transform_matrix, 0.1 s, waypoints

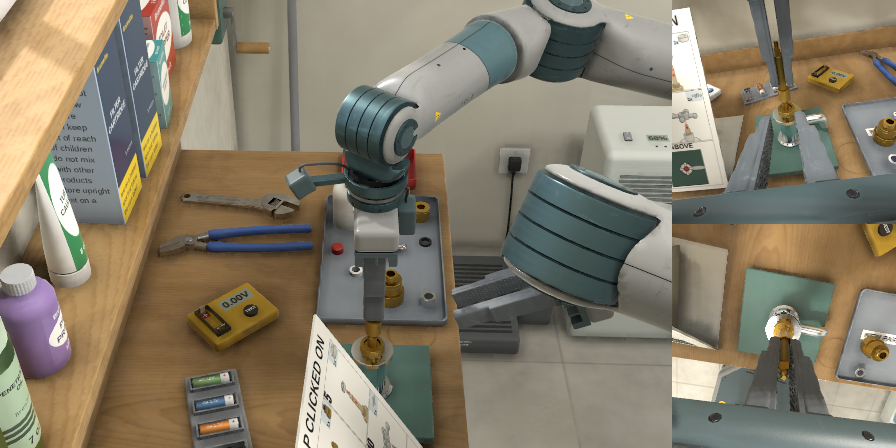R 676 61 1006, 0 0 -100, 18 -98 0, 11. L 566 45 1010, 90 14 -42, 16 -99 0, 26. Base. Camera 554 853 1775, 16 -76 -62, -98 -20 -1
right matrix: 0.983 0.183 0.000 0.676 0.183 -0.983 0.001 0.061 0.000 -0.001 -1.000 1.006; gripper: 0.011
left matrix: 0.416 0.156 0.896 0.566 0.069 -0.988 0.140 0.045 0.907 0.004 -0.422 1.010; gripper: 0.026
base: 0.000 0.000 0.000

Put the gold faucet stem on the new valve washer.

right matrix: 0.983 0.182 -0.001 0.675 0.182 -0.983 0.001 0.063 -0.001 -0.001 -1.000 1.003; gripper: 0.000
left matrix: 0.416 0.156 0.896 0.566 0.069 -0.988 0.141 0.044 0.907 0.003 -0.422 1.010
base: 0.000 0.001 0.000
